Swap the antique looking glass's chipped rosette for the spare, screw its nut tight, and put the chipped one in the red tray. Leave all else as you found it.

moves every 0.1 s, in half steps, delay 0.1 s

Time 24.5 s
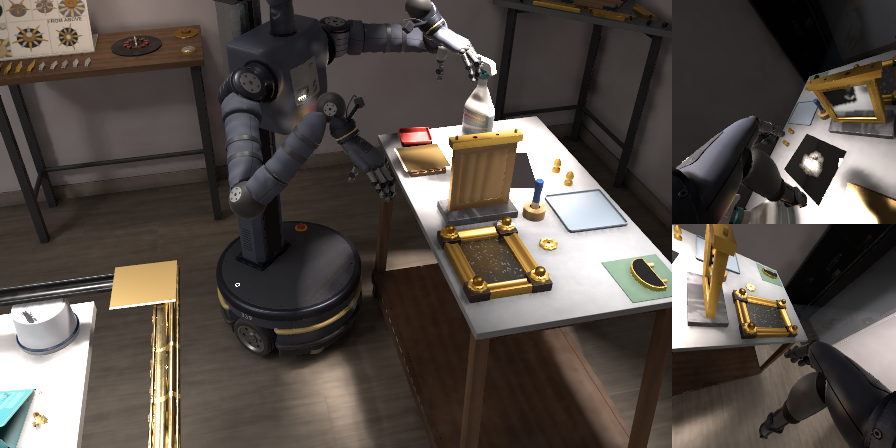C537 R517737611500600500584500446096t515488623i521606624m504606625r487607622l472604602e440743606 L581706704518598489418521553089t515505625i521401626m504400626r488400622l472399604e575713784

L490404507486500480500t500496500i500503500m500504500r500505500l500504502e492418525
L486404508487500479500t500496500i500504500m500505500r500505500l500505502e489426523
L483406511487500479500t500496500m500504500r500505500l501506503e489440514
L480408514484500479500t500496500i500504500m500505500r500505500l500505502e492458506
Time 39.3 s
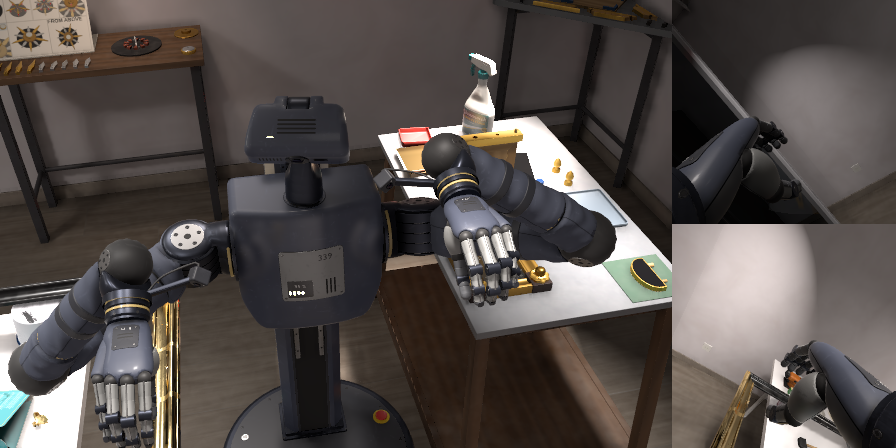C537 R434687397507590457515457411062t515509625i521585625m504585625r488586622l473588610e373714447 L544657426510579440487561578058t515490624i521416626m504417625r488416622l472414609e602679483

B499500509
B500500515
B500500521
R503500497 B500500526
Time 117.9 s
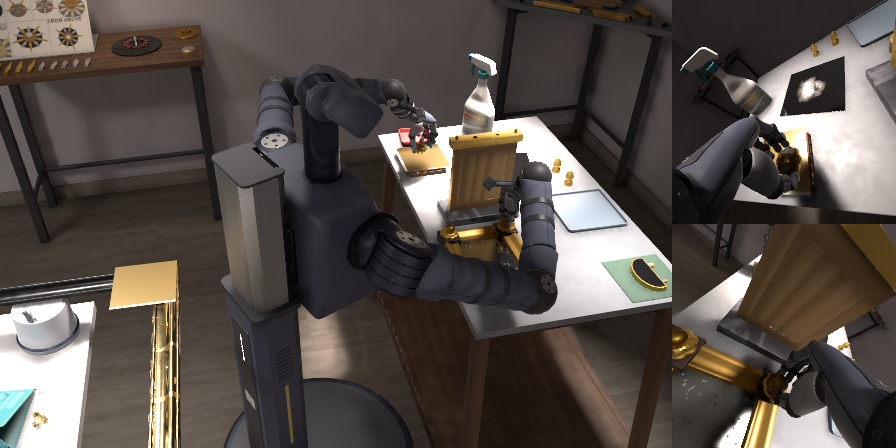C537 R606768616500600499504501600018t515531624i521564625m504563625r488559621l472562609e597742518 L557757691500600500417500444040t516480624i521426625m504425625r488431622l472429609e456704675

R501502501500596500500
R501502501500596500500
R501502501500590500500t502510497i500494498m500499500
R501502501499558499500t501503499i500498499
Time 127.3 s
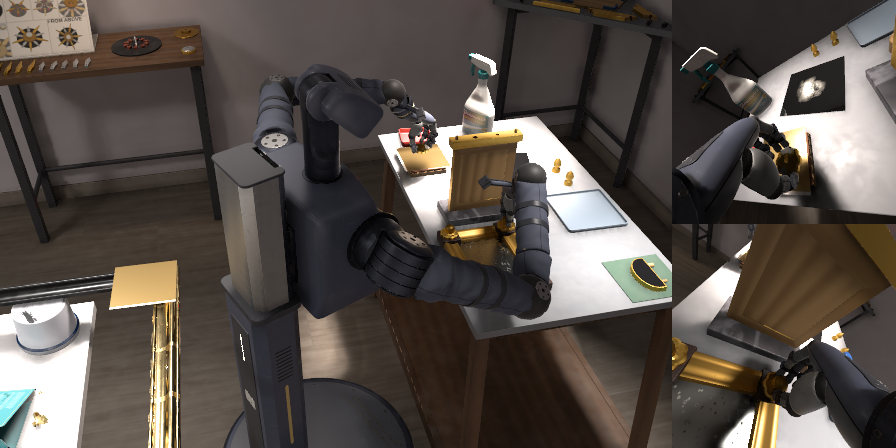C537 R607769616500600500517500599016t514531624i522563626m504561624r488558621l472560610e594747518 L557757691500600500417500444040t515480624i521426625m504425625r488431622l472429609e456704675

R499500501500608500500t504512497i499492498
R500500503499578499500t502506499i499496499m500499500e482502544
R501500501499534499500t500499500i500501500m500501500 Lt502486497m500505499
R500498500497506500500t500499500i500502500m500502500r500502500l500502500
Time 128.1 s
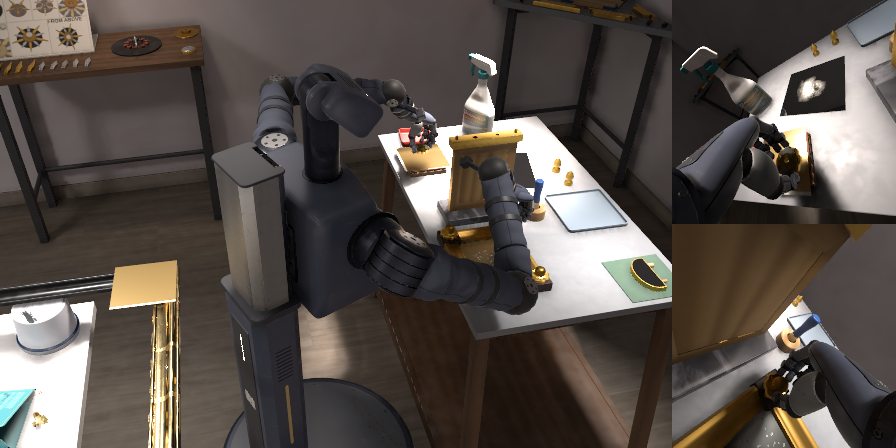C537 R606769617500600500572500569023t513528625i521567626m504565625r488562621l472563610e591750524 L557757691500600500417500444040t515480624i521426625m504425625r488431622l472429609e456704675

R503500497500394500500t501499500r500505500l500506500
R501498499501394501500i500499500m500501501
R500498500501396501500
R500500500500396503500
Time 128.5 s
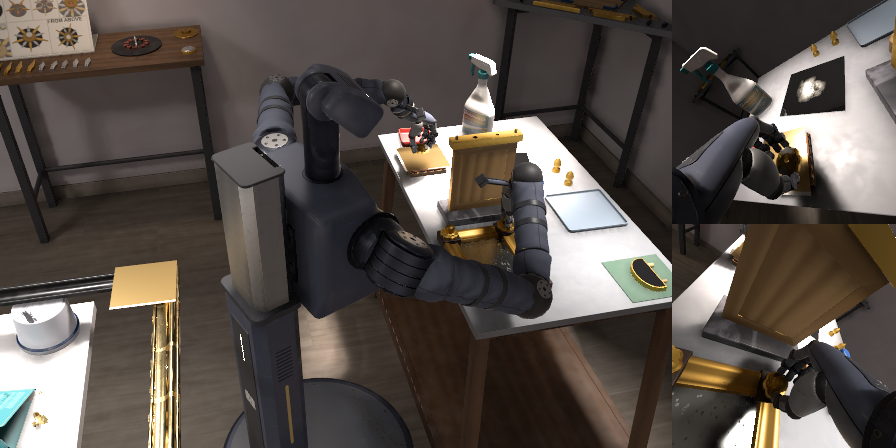C537 R606769616501600499503501600026t514526625i521568626m504566625r488566621l472569610e596745518 L557757691500600500417500444040t515480624i521426625m504425625r488431622l472429609e456704675

R500498500500396503500t500502500i500498500m500499500r500499500l500499500
R500498500501398501500
R500498500500400500500
R500498500500418500500t500506500i500494500m500495500r500496500l500494500
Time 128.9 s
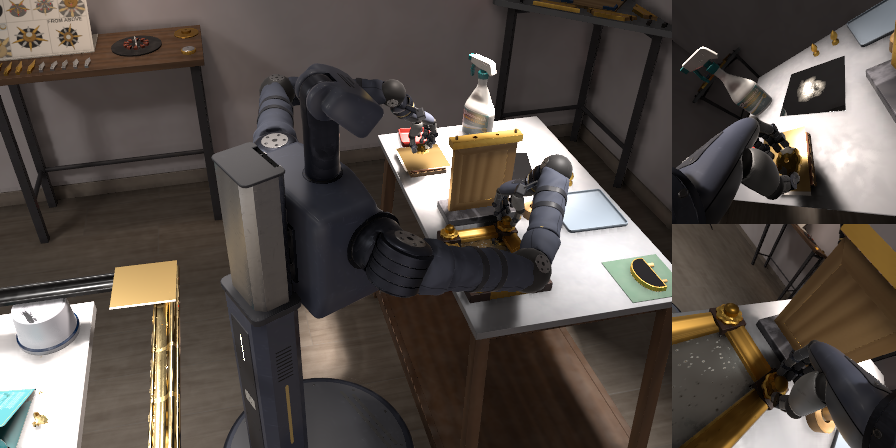C537 R607769616500600500431500573024t515527625i521566626m504566625r488566621l472569610e596736531 L557757691500600500417500444040t515480624i521426625m504425625r488431622l472429609e456704675

R500500500500454500500i500499500r500496500
R500502500500484500500t500501500i500498500m501500500r500494500l500493500
Rt500506498i499497499m500501500
R500502500500520500500t501511496i499493498m500499499r500497500
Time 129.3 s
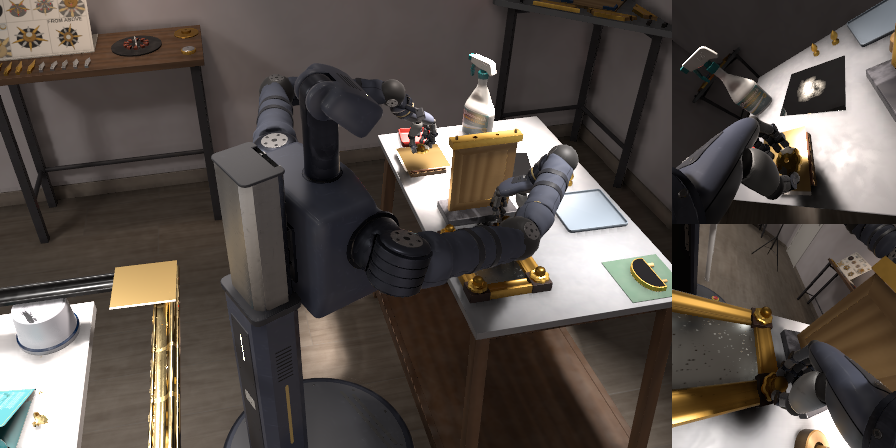C537 R607768617500600500408500540019t515529625i522565626m504563626r488562621l472563610e592727543 L557757691500600500417500444040t515480624i521426625m504425625r488431622l472429609e456704675

R500500500499558499500i499494498
R500500500501588499500t501511497i500493498m500497499r500498500l501499500
R500500500501600499500t501512497
R500500500500606500500i499492498
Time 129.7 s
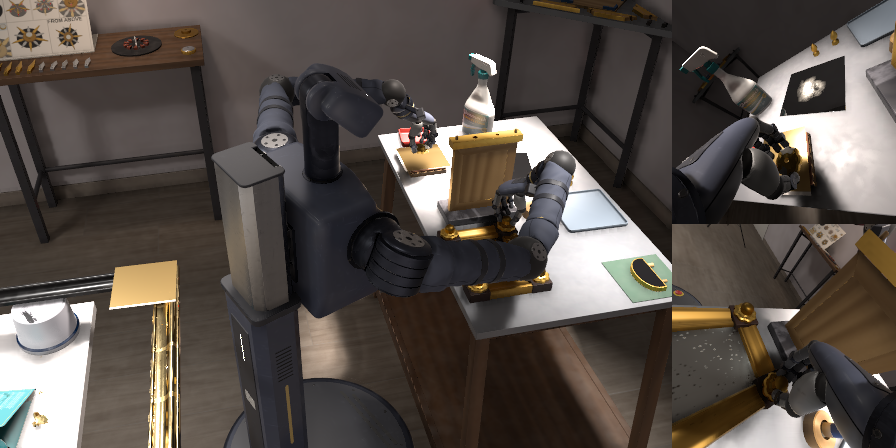C537 R607769616501600500438501578017t515531624i522564626m504563625r488558621l472560610e596739527 L557757691500600500417500444040t515480624i521426625m504425625r488431622l472429609e456704675

R499500501501606501500t501513496i499491497m500497499
R499500501501604501500t502514496
R500500500500606500500e486530489
R501500501500608500500
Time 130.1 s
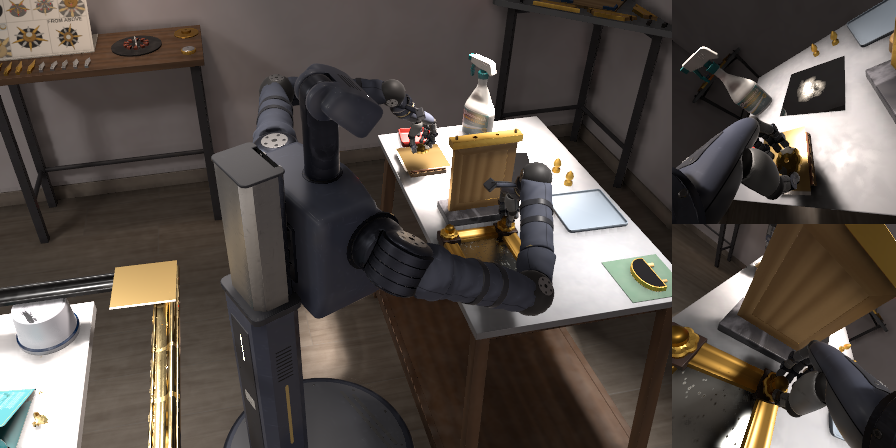C537 R606769616500600500503500600017t514531624i522563625m504562625r488558621l473560610e596745518 L557757691500600500417500444040t515480624i521426625m504425625r488431622l472429609e456704675

R501500501500608500500 L500500500
R503498500499602499500
R503498500499564499500
R503498500499524499500
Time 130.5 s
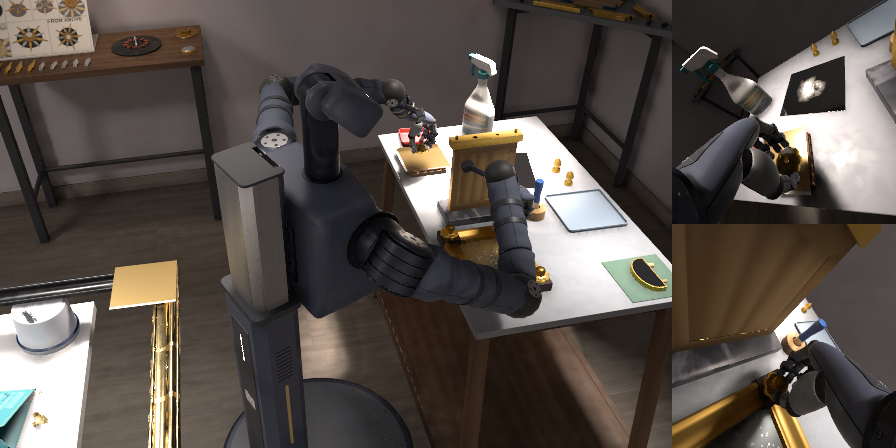C537 R606769616500600500573500568017t514531624i522563625m504562625r488558621l473560610e591750524 L557757691500600500417500444040t515480624i521426625m504425625r488431622l472429609e456704675

L501498499
hold
R501498501t502511497i499493498m500499499
Rt500504499i500498500m500499500
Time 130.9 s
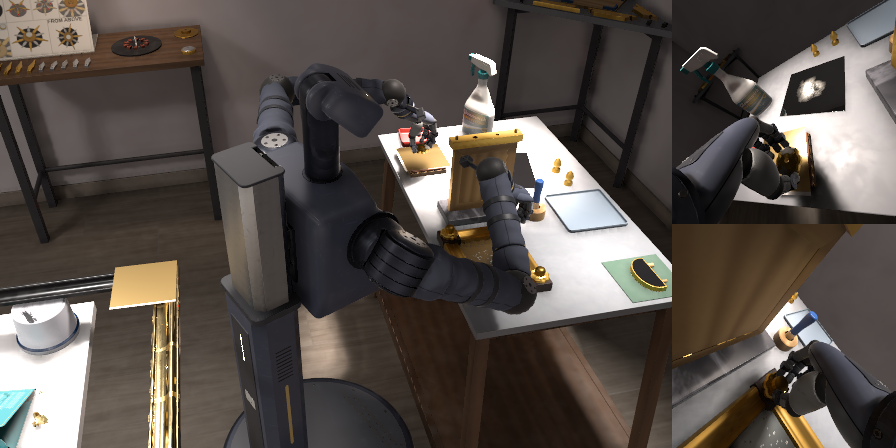C537 R606769616500600501580499560017t514531624i522563625m504562625r488558621l473560610e590750526 L557757691500600500417500444040t515480624i521426625m504425625r488431622l472429609e456704675

Rt500499500i500501500m500501500r500501500l500501500
R503498500499498501500t500498500i500502500m500502500r500503500l500503500
R501498499499488501500t500497500i500504500m500504500r500504500l500504500
R500500500500450500500
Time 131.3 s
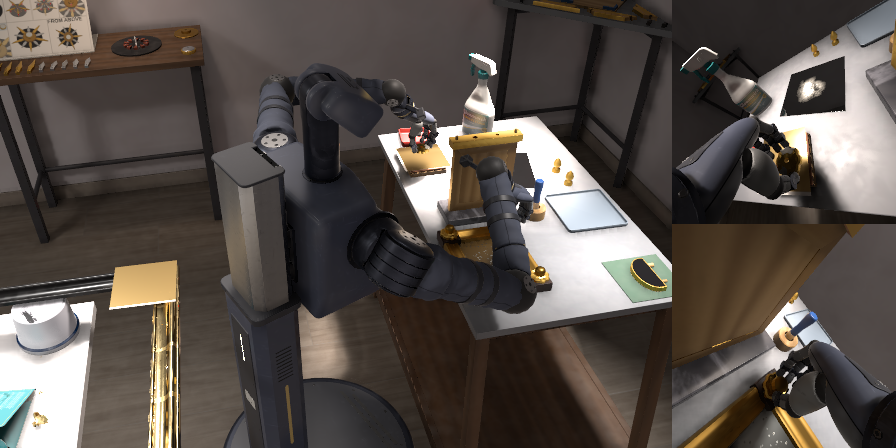C537 R607768617500600500579500561021t514528625i522565625m503563625r488559621l473562610e590750526 L558757691500600500417500444040t515480624i521426625m504425625r488431622l472429609e456704675

R500500500500412500500i500501500r500502500l500502500
R500500497499396501500
R500500497500394500500m500501500r500504500l500504500 L500500500
R500500500501396501500t501500500r500506500l500506500 L499500501
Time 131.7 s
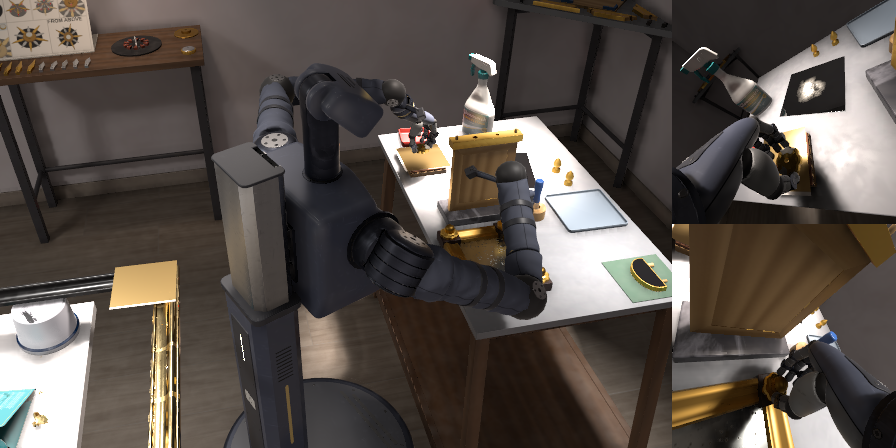C537 R606769617500600499536501593025t514526624i522567626m503566625r488562621l473564610e594747519 L558757691500600500417500444040t515480624i521426625m504425625r488431622l472429609e456704675

R503500500501398501500i499500500
R500498500501396501500
R500498500500394503500t501501500i499499500m501500500r500499500l500499500
R500498500500396503500i500499500m501499500
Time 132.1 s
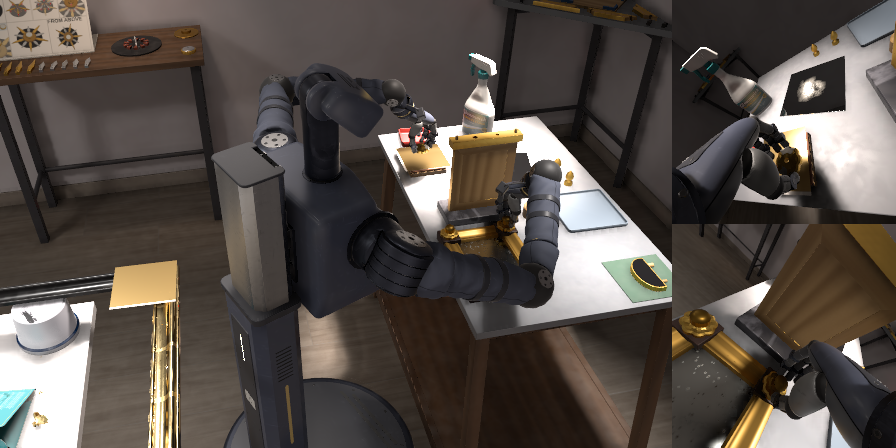C537 R607769616501600499459501591025t515526624i521567625m503567625r488568621l473570610e596740523 L557757691500600500417500444040t515480624i521426625m504425625r488431622l472429609e456704675

R499500501500402500500t500502500i500498500r500499500
R497500500501430499500t500505500i500494500m500496500r500496500l500494499
R499500499500464500500t500505500m500496500r500496500
Rt500500499m500496500r500496500
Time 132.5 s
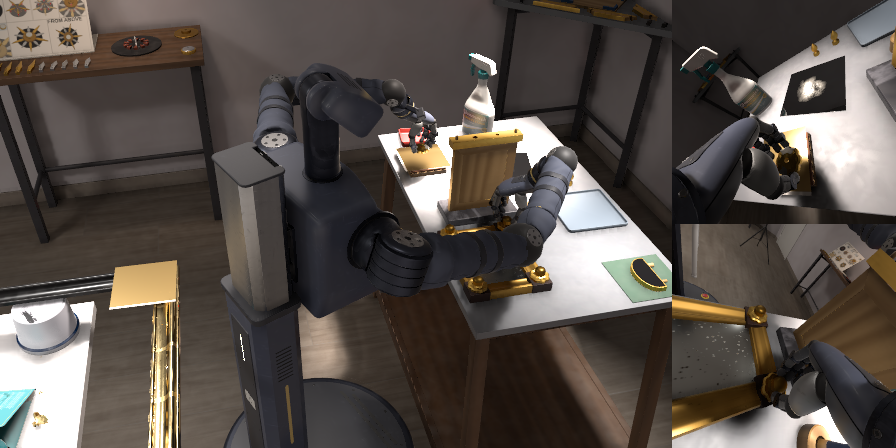C537 R606769617500600500411500545022t515528625i521564626m504565625r488566621l473567609e593729541 L557757691500600500417500444040t515480624i521426625m504425625r488431622l472429609e456704675

R501502499500502500500t500504499i500497499m500501500r500494500l500496500
R500502500499532499500t501509498i500494498m500500499
R501500499499570499500t501515496i500492497m500499499
R501500499501592499500t502516495i500492497
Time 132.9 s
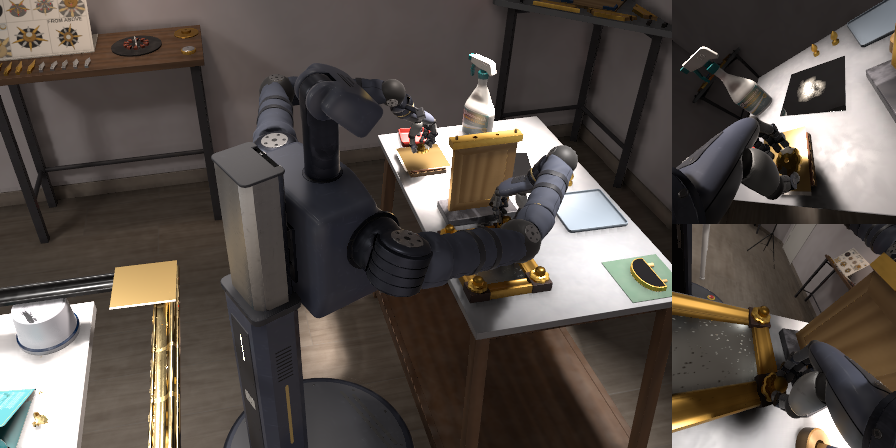C537 R606769617500600499413500549019t515529624i521562626m504563625r488559621l473561609e593730540 L557757691500600500417500444040t515480624i521426625m504425625r488431622l472429609e456704675

R501500499501602499500t502515496i499491497m500498500l500499500
R500500500501606501500t503513496i499489497
R499500501501606501500t503512497m500497499e494546449
R499500501500604500500e484544476
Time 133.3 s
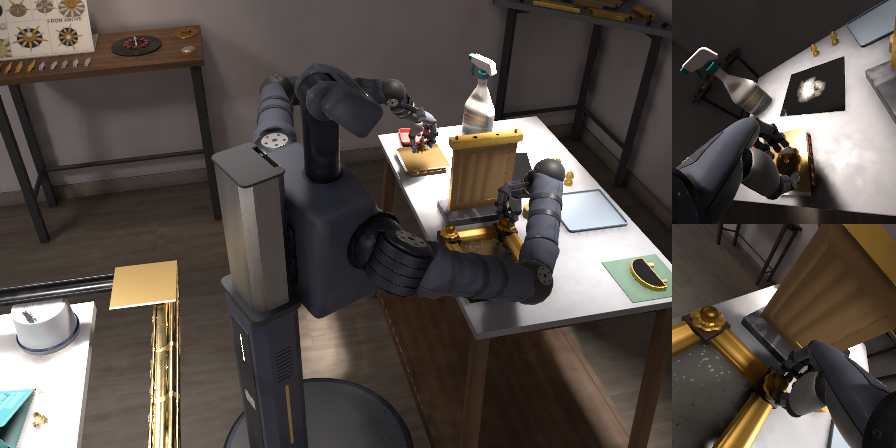C537 R607769616500600499470501595017t514531624i521564626m504562625r488558621l473560609e596742522 L557757691500600500417500444040t515480624i521426625m504425625r488431622l472429609e456704675

R499500501500606500500
R499500501500608500500
R500500500500608500500
R500500500500592500500t502508498i499494499m500499500e480504545
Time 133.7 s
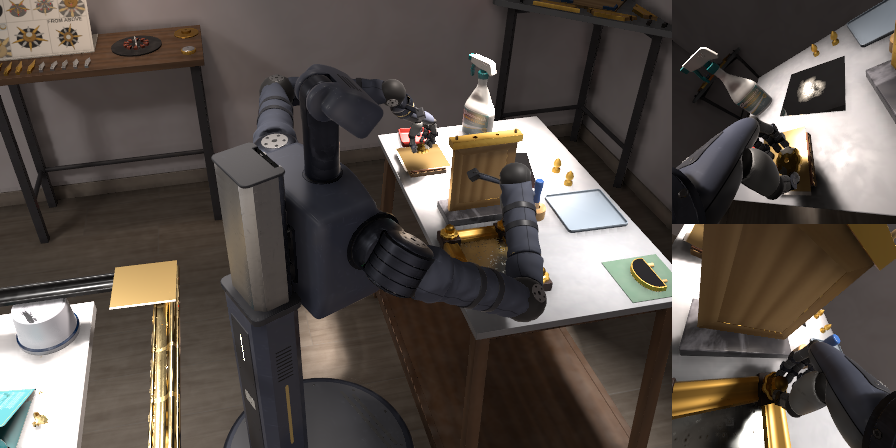C537 R606769616500600500548500588017t514530624i522563626m504562624r488558621l473559609e593750520 L557757691500600500417500444040t515480624i521426625m504425625r488431622l472429609e456704675

R499500501499552499500t500502500i500499500m500499500
Rt500499500i500501500m500501500r500501500l500501500
R500498500497500500500t501498500i500503500m500503500r500503500l500503500
R500498500497478500500t501497500i500504500m500504500r500505500l500505500
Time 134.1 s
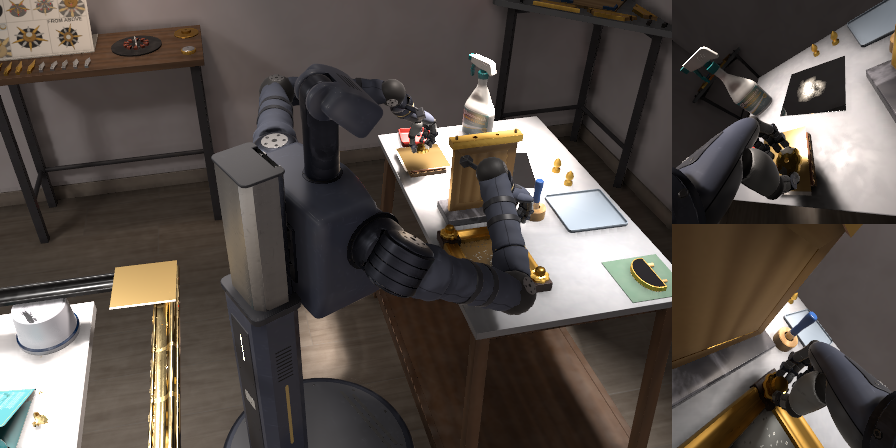C537 R606769617500600501580499560019t513529625i522563626m504562625r488558621l473560609e590750526 L557757691500600500417500444040t515480624i521426625m504425625r488431622l472429609e456704675

R500500500499438501500
R501500499499406501500r500502500l500502500
R501500499500394500500m500501500r500505500l500506500
R501498499501394501500i500500499m500501500r500505500
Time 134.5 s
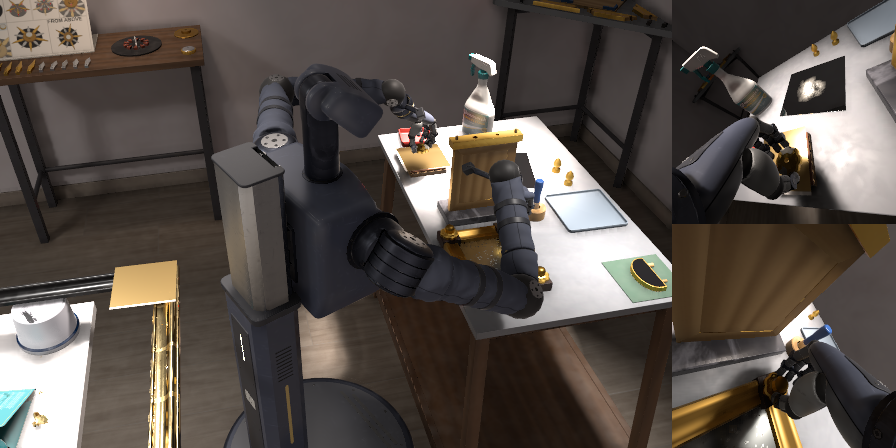C537 R606769617500600499549501587025t514526625i522567626m504566625r488563621l473564609e593749520 L557757691500600500417500444040t515480624i521426625m504425625r488431622l472429609e456704675

R500500500501396501500t501500500
R500498500501396501500
R500498500501396501500m500501500
R500498500501396501500t500503499i499500500r500499500l500499500
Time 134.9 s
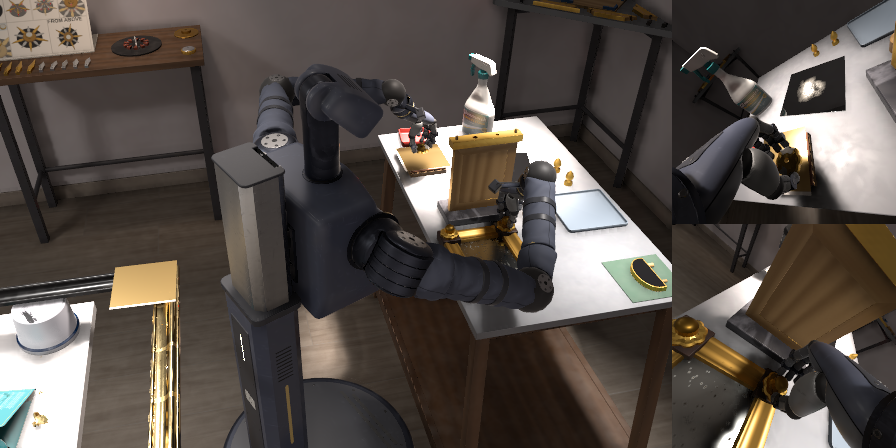C537 R606769616501600499472501596026t515526625i522567625m504567625r488567621l473570609e596742521 L557757691500600500417500444040t515480624i521426625m504425625r488431622l472429609e456704675

R500500500500398500500t501507499i499498500m500499500
R500498500500408500500t500505500i500496500m500496500r500496500l500495500
R500498500500440500500t500500501i500496500r500495500
R500500500500474500500t499498500i500501500m500496500l500495500
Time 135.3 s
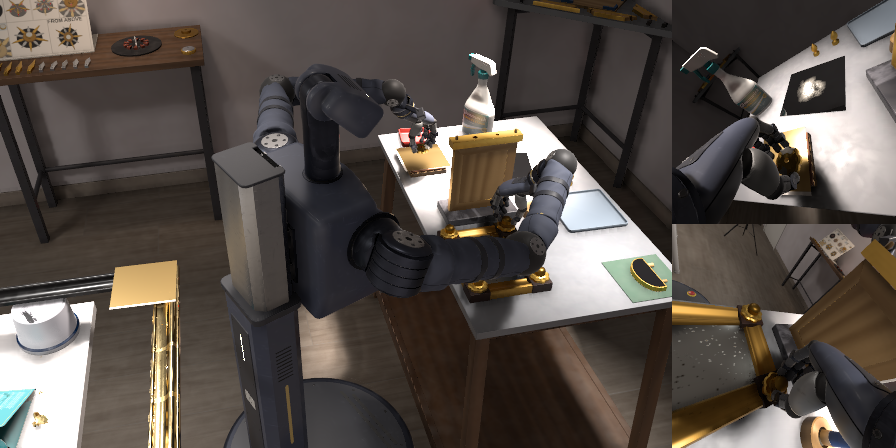C537 R607769616500600500414500551021t516529624i521566625m504566625r488566621l472568609e594730539 L557757691500600500417500444040t515480624i521426625m504425625r488431622l472429609e456704675

Rt500501500i500499500m500499501r500496500l500496500
R500502500499508499500t500507498i500497499m500501500r500497500
R500502500499542499500t500509498i500496499m500500499
R500500500500578500500m500500499
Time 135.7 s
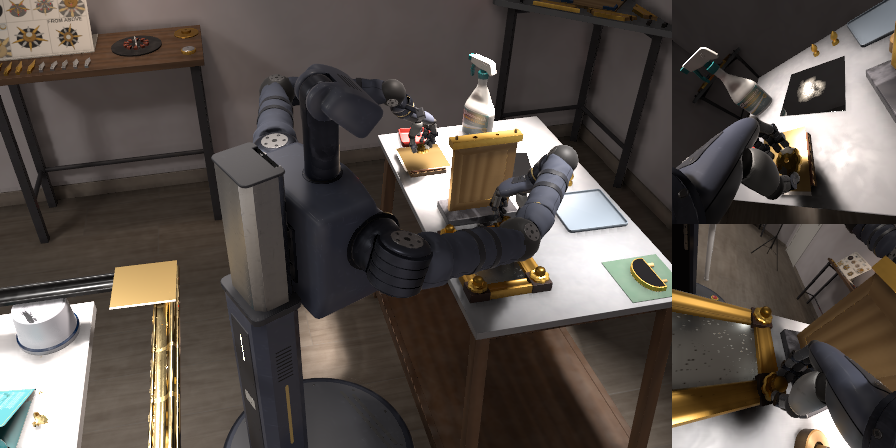C537 R607769617500600500410500543020t515529625i521565625m504563625r488560621l472562609e592728542 L557757691500600500417500444040t515480624i521426625m504425625r488431622l472429609e456704675

R500500497500596500500l500499500
R499500499500604500500t503507498i500495499m500499500
R497500500501606499500t504508498i499494499
R497500500503604500500t504509498i499493499e490546453
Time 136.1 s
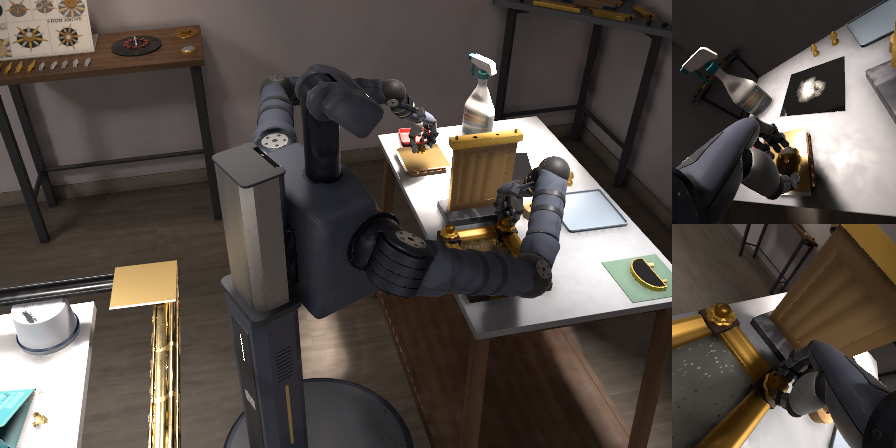C537 R607769616500600499456501590018t513531624i521565625m504563624r488560621l472561609e596740525 L558757691500600500417500444040t515480624i521426625m504425625r488431622l472429609e456704675

R499498501503606500500t504511497i499493498m500499499
R499498501500608500500t505513497i500492498m500498500
R499500501499608499500
R499498501499608499500t504514496i499491497r500499500
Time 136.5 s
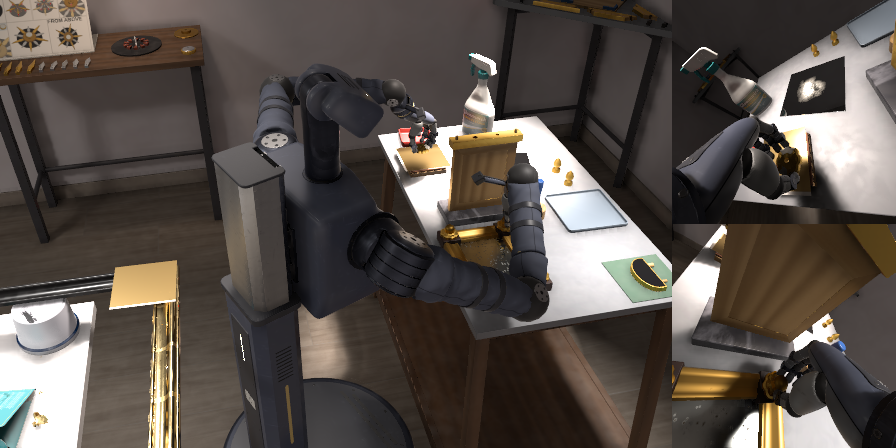C537 R607769616499600500535500594017t514531624i521564625m504562624r488560621l472561609e594748519 L557757691500600500417500444040t515480624i521426625m504425625r488431622l472429609e456704675

R500498503500580497500
R500498503500536497500t504513496m500499499e493496524
R500498503499510499500
hold
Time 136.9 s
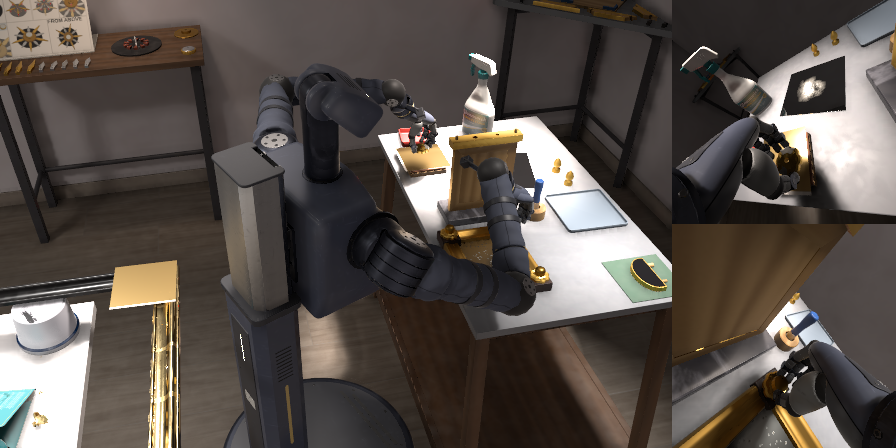C537 R606769616500600501580500560016t513531624i520564625m504561625r488559621l472561609e590751526 L557757691500600500417500444040t515480624i521426625m504425625r488431622l472429609e456704675

Rt505513496i500492498
Rt502506499i500496499
Rt500499500i500501500m500501500
Rt500498500i500502500m500502500r500502500l500502500
R501498501500496500500t500498500i500503500m500503500r500504500l500504500
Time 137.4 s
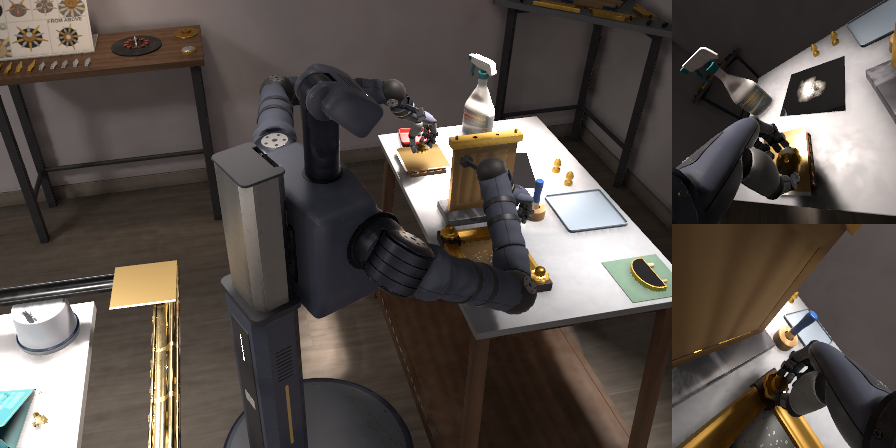C537 R606769616500600500580500560019t513529624i521565625m504562624r488559621l472561609e590750526 L557757691500600500417500444040t515480624i521426625m504425625r488431622l472429609e456704675

R500498500500466500500t501498500i500503500m500503500
R500500500499426501500i500501500
R503500497499402501500
R504498496500394500500r500505500l500505500 L501500499
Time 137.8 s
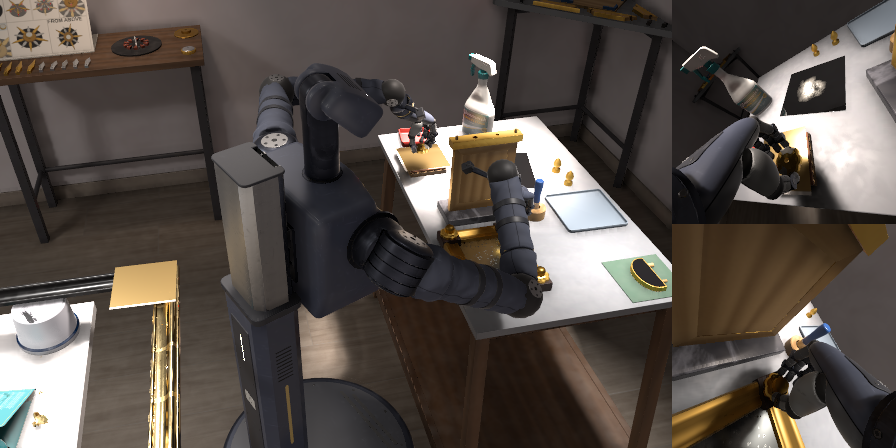C537 R606769617500600499553501585024t514527624i521567625m504565624r488562621l472565609e592749522 L557757691500600500417500444040t515480624i521426625m504425625r488431622l472429609e456704675

R503498497501394499500t501499500m500501501
R500500500501396501500 L500500500
R500500500501396501500m500502501r500502500
R500498500501396501500m500501500
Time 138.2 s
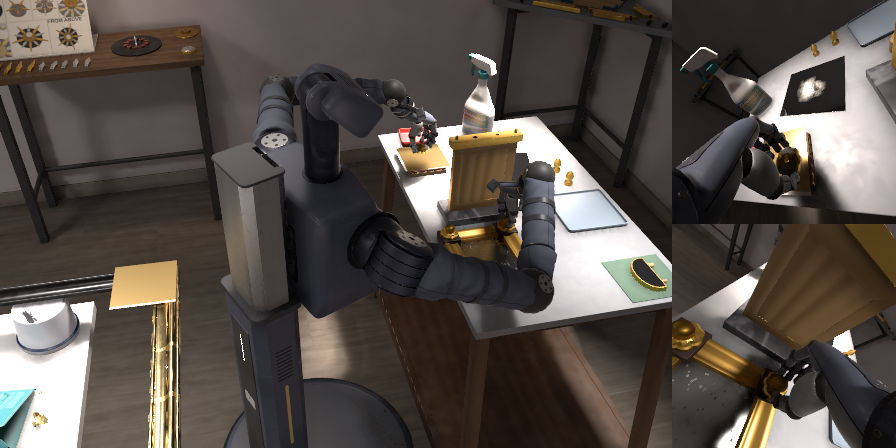C537 R607769616500600499476501597025t515526624i521567625m504566625r488567621l472569609e596743520 L557757691500600500417500444040t515480624i521426625m504425625r488431622l472429609e456704675

R500498500501396501500t500502500i500499500m500499500r500499500l500499500
R499498501500398500500
R499500501500416500500t500505500i500495500m500495500r500495500l500495500
R500500500500452500500t500505500m500495500
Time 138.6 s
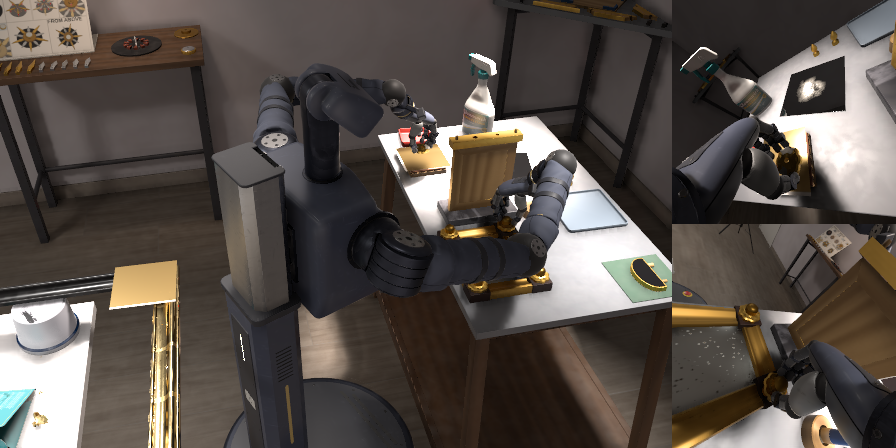C537 R606768617500600500415500553024t515527624i521566625m504566625r488567621l472569609e595733536 L558757691500600500417500444040t515480624i521426625m504425625r488431622l472429609e456704675

R501500499500482500500t501500500i500495500m500495500r500495500l500495500
Rt500505498i500499499m500500499r500495500l500495500 L499498499
R500502500499516499500t500510497i500496498m500500499
R500502500499554499500t501516496i500493498m500498499
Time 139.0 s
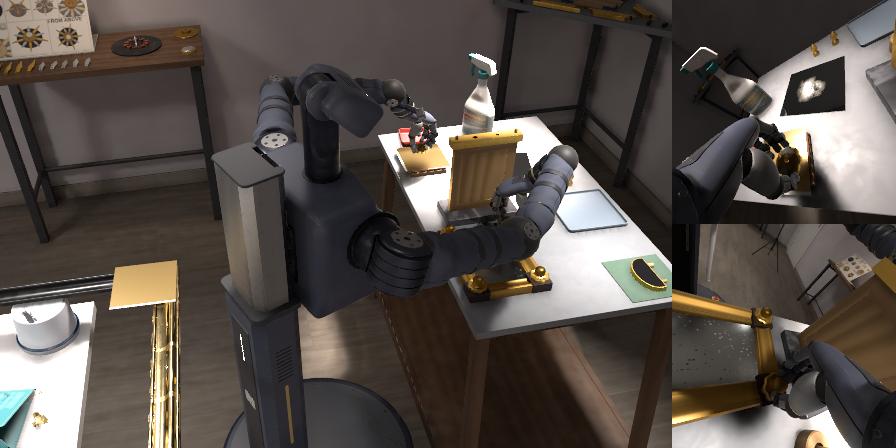C537 R606769617500600500409500542020t515529624i521564625m504562625r488560621l472562609e592727543 L557757691500600500417500444040t515480624i521426625m504425625r488431622l472429609e456704675

R500500500501584499500t501514496i500493498
R500500500501600499500t502514496m500497499
R500500500500606500500i499492497m501496498r500499500 L500500500
R499500501501606501500
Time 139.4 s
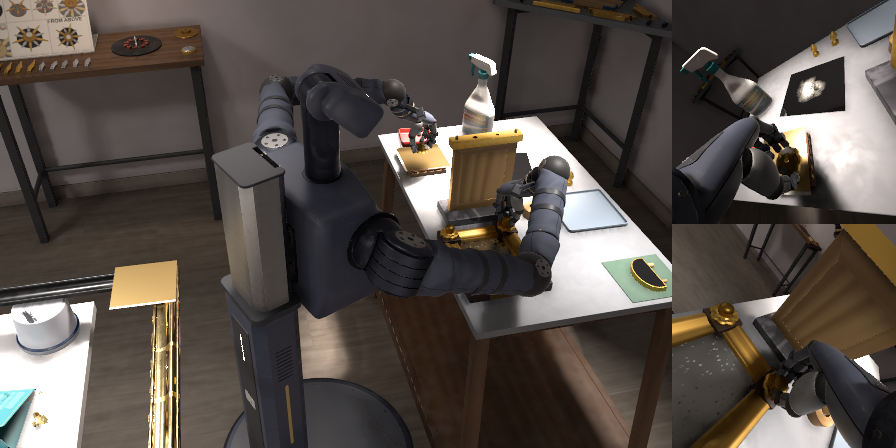C537 R607769616501600499453501588017t515531624i522564625m504562625r488559621l472561609e596739527 L557757691500600500417500444040t515480624i521426625m504425625r488431622l472429609e456704675

R499500501501604501500
R500500500500606500500e487532484
R499500501500608500500
R499500501500608500500
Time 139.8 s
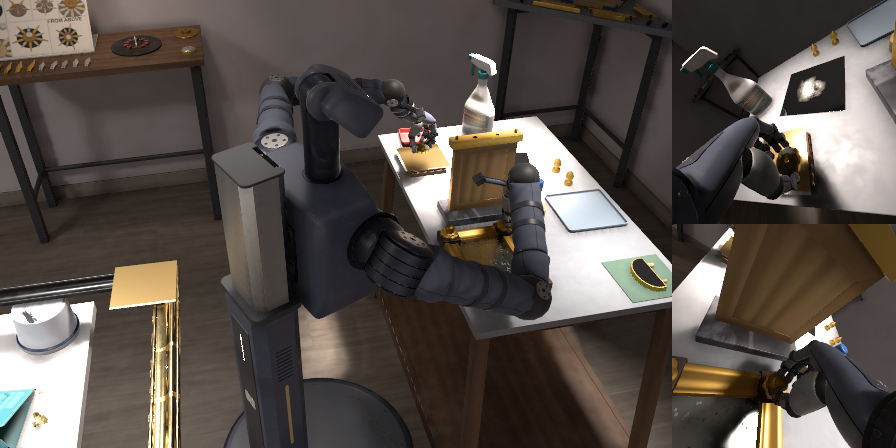C537 R606769616500600499531501595017t515531624i521564625m504562625r488558621l472561609e595746518 L557757691500600500417500444040t515480624i521426625m504425625r488431622l472429609e456704675

R501498501500604500500t502510497i499494498m500497499 L501500499
R503498500500570500500t501504499i500498500m500499500
R503498500499528499500t500499500i500501500m500501500r500501500l500501500
R501498499499504499500t500499500i500502500m500502500r500502500l500502500
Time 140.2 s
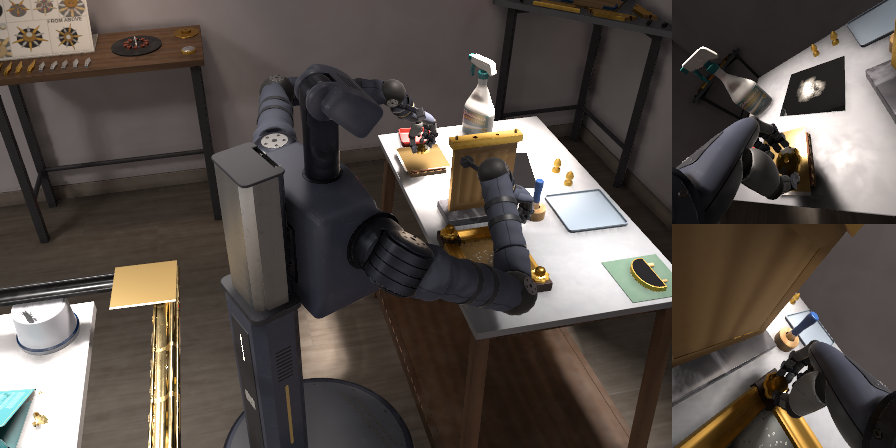C537 R606769617500600501580500560019t514529624i521564625m504562625r488558621l472561609e590750525 L557757691500600500417500444040t515480624i521426625m504425625r488431622l472429609e456704675

R500498500499490499500t500499500i500503500m500503500r500503500l500503500 L500498500
R500500500497454500500
R500500500499414501500i500501500
R501500499499396501500t501500500i500499500
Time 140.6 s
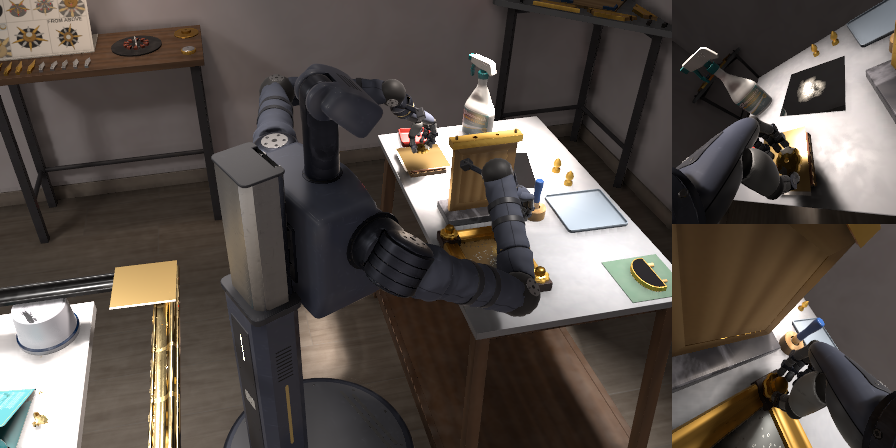C537 R606769617500600499564500577023t514527624i521567625m504565625r488561621l472563609e591750524 L557757691500600500417500444040t515480624i521426625m504425625r488431622l472429609e456704675

R501500499500394500500
R500498500501396501500t500499500m500501500r500505500l500504500
R500498500501398501500l500505500
R500500500501396501500t500499500i500501500m500501500r500506500l500505500
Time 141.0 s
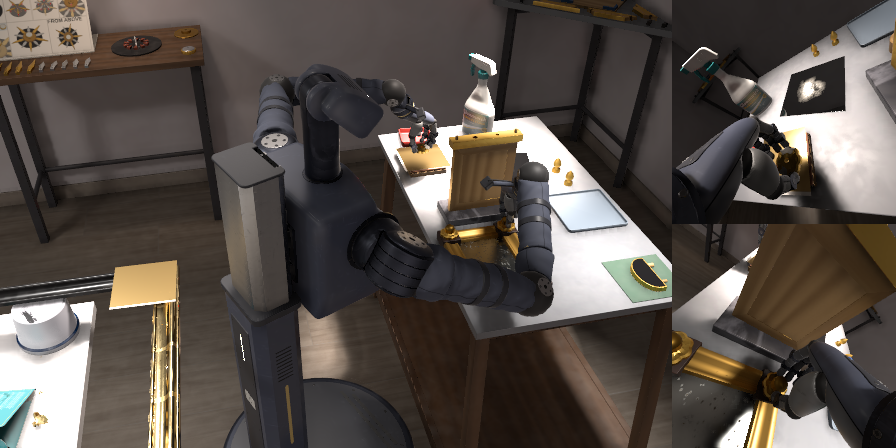C537 R607769617501600499490501599024t515527624i521566625m504566625r488563621l472566609e596745519 L557757691500600500417500444040t515480624i521426625m504425625r488431622l472429609e456704675

R501500499500394503500t500501500i500500501r500502500l501502500
R500498500500396503500
R499498501501400501500i500499500l500499500
R499498501501426499500t500505500i500494499m500496500r500495500l500495500
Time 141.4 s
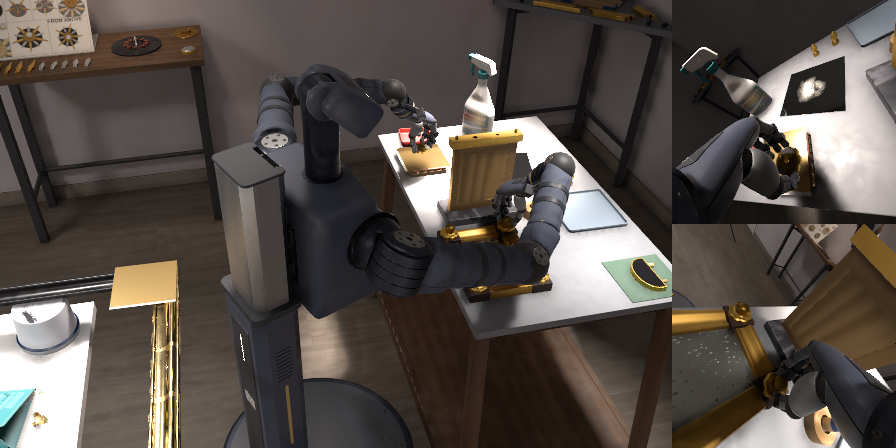C537 R607769617500600500422500563024t515528624i521566626m504566625r488567621l473569609e595735532 L557757691500600500417500444040t515480624i521426625m504425625r488431622l472429609e456704675

R500500500500462500500
Rt501500500m500496500r500495500l500495500
R500502497499500499500t500503499i500498499m500501500r500495500l500496500
R501502499500528497500t501509498i499496499m500500499 L500500500
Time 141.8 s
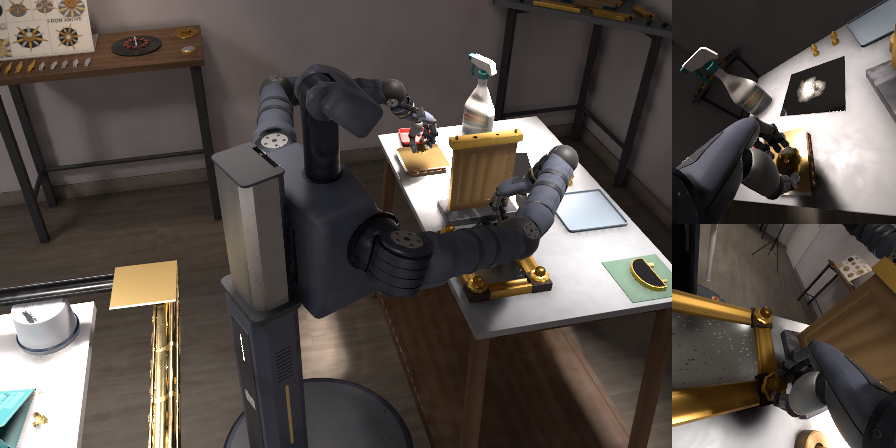C537 R606769617499600500409499540020t515528625i521564626m504562625r488561621l472563609e592727543 L557757691500600500417500444040t515480624i521426625m504425625r488431622l472429609e456704675

R501500499500566500500t501515496i499493498m500499499r500498500l500498500
R501500499500590500500t501515496i499492498m500498499
R499500499500602500500t502514496i500491497m500498499r500499500l500499500
R497498500500606500500i500490497
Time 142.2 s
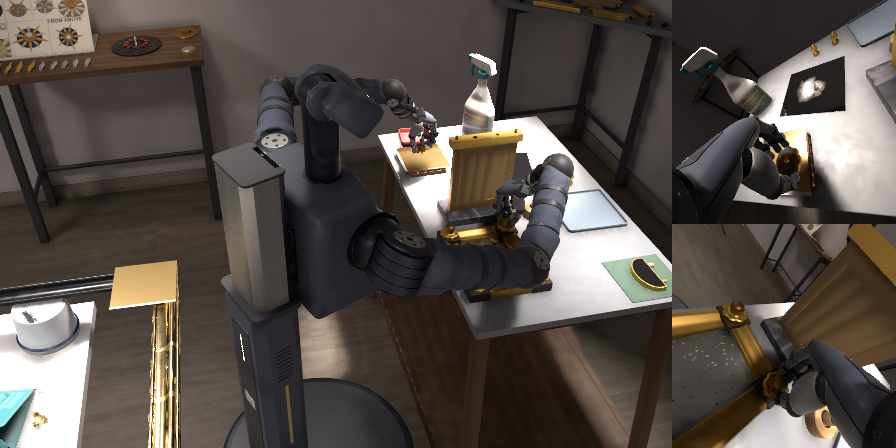C537 R607769616501600499441501581017t514531624i521564626m504562624r488559621l472561609e595736531 L558757691500600500417500444040t515480624i521426625m504425625r488431622l472429609e456704675

R499500501503604500500t504512496e494546446
R499500501503604500500m500498500e484544470
R499498501500606500500
R499498501500608500500
